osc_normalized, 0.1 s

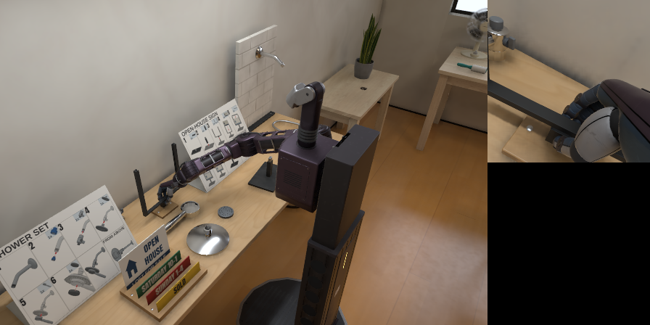R 583 164 45, 0 31 -95, 100 -1 0, 13, tips 13 30 103, 19 55 105, 4 56 105, -10 50 102, -23 51 91. Base. Camera -391 1053 1161, 45 -68 -58, -83 -56 3

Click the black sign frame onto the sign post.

[-0.011, -0.021, 0.122, 0.000, 0.000, 0.000, 1.00, 0.000, 0.000, 0.000, 0.000, 0.000, 0.000, 0.000, 0.000, 0.000, 0.000, 0.000, 0.000, 0.000, 0.000, 0.000, 0.000, 0.000, 0.000]
